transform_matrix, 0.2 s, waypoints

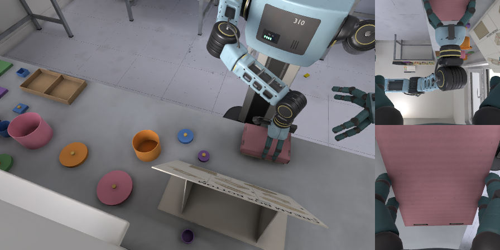R 407 148 53, -3 2 -100, -95 -31 2, 112, tips 19 -66 131, 19 69 130, -19 68 130, -19 -65 129. L 344 263 250, 20 -78 -59, 97 24 0, 112, tips 19 84 120, 19 -83 120, -19 -83 120, -19 83 121. Base. Camera 932 124 781, -47 -32 -82, -56 83 -1
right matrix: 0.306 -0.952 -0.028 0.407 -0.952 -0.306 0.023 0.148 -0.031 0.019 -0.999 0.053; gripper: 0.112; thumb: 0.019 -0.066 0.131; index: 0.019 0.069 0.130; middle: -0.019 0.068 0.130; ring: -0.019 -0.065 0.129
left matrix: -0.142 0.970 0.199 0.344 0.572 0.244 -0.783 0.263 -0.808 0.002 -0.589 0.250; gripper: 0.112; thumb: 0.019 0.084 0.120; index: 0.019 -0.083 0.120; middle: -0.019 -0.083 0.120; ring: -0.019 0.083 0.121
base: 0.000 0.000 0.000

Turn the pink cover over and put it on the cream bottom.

right matrix: 0.305 -0.952 -0.027 0.407 -0.952 -0.306 0.024 0.148 -0.031 0.019 -0.999 0.053; thumb: 0.019 -0.067 0.131; index: 0.019 0.070 0.129; middle: -0.019 0.069 0.129; ring: -0.019 -0.066 0.129
left matrix: -0.142 0.970 0.198 0.344 0.571 0.244 -0.783 0.263 -0.808 0.002 -0.589 0.250; middle: -0.019 -0.084 0.119
